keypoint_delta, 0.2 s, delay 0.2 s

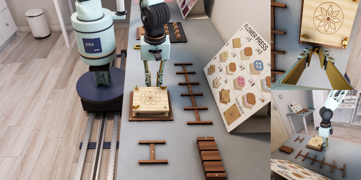R 60 649 782, 0 100 0, -100 0 2, 26. Base. Camera 674, -3 65 76, 100 4 0

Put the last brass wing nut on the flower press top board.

R500500500487501501513501500 B500500500
